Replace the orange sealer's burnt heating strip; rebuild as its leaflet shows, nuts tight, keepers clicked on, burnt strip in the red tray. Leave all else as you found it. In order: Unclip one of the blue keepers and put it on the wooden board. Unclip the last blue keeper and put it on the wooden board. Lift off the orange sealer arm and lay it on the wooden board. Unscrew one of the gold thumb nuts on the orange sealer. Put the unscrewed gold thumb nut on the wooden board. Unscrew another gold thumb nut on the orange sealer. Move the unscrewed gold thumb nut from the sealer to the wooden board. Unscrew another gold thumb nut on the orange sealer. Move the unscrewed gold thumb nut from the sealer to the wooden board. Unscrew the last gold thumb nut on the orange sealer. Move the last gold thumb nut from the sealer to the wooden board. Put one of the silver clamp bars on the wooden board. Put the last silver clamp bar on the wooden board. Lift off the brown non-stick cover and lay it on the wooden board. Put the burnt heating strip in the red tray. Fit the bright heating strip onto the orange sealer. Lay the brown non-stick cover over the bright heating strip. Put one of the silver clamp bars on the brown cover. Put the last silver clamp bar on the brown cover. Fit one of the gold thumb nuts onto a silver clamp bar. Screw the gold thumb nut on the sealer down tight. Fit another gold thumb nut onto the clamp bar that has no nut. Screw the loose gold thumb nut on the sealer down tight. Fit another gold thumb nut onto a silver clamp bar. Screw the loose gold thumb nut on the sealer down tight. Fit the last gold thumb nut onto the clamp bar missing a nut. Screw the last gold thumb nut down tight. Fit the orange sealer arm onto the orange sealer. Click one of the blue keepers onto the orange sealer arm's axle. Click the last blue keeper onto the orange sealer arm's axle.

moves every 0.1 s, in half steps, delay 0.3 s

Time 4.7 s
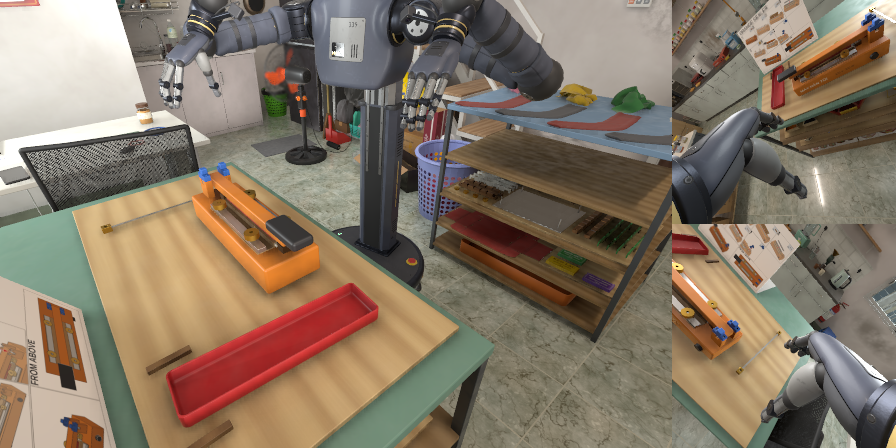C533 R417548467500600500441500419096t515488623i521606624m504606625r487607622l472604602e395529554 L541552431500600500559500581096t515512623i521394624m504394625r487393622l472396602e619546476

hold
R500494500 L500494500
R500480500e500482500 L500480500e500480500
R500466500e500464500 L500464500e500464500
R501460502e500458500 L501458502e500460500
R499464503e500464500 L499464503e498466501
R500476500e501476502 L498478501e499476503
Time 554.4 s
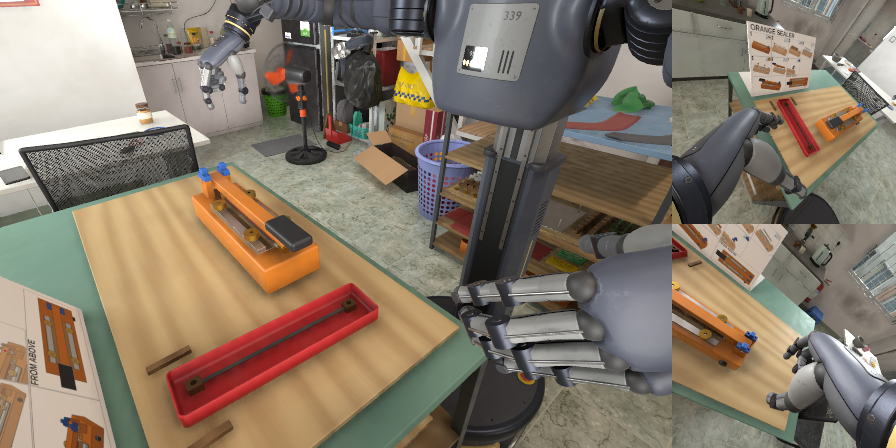C533 R437549458500600500422500438040t515509624i515584625m506543574r490540566l479539560e495508544 L538546304481557580592482535096t515512623i521394624m504394625r487393622l472396602e627549318

hold
hold
hold
hold
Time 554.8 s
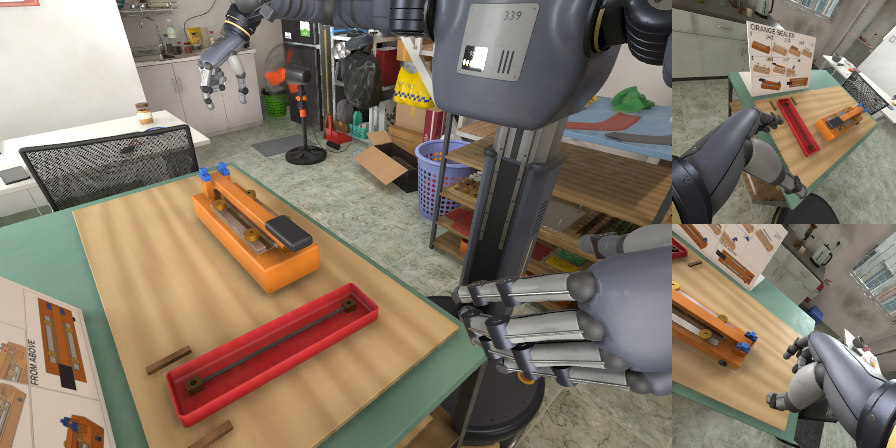C533 R437549458500600500422500438040t515509624i515584625m506543574r490540566l479539560e495508544 L538546304481557580592482535096t515512623i521394624m504394625r487393622l472396602e627549318

hold
hold
hold
hold
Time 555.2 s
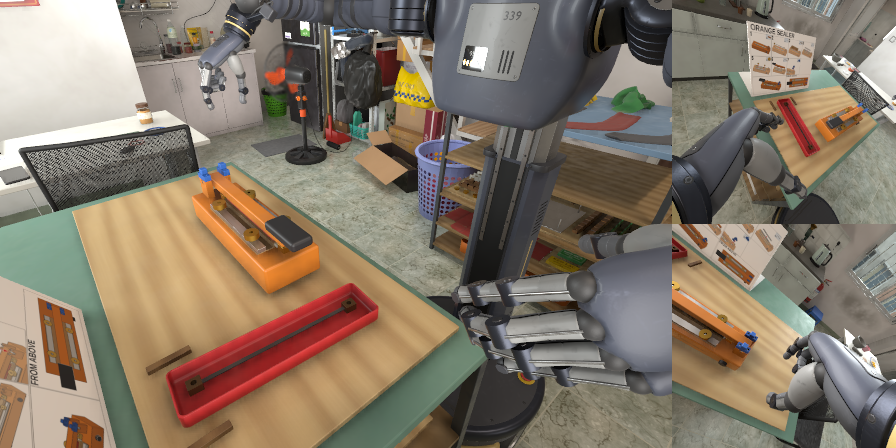C533 R437549458500600500422500438040t515509624i515584625m506543574r490540566l479539560e495508544 L538546304481557580592482535096t515512623i521394624m504394625r487393622l472396602e627549318

done
